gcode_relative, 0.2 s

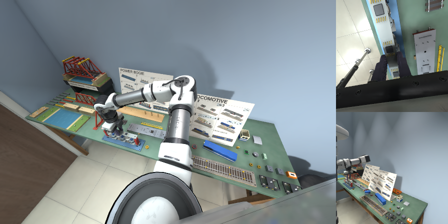R 673 176 107, 0 0 -100, 86 -50 0, 23. Base. Camera 247 -19 675, 66 -16 -73, -23 -97 0

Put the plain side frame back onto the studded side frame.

G91 G1 X0.1 Y0.2 Z-3.8 A0.0 B0.0 C0.0 S0.0
